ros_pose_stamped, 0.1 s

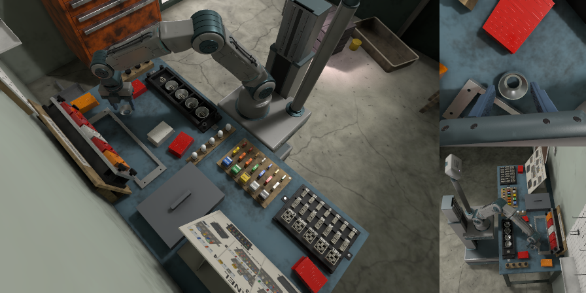R 525 -302 40, -1 0 -100, -71 70 1, 60. Base. Camera 713 377 873, -36 -30 -88, -71 70 5
pose: {position: {x: 0.5254, y: -0.3018, z: 0.0404}, orientation: {x: 0.387, y: -0.922, z: -0.003, w: 0.002}}
gripper: {position: 0.0597}
base: {forward: 0.0000, left: 0.0000, turn_left: 0.000}

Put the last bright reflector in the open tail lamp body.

pose: {position: {x: 0.5254, y: -0.3008, z: 0.0343}, orientation: {x: 0.388, y: -0.922, z: -0.003, w: 0.001}}
gripper: {position: 0.0657}
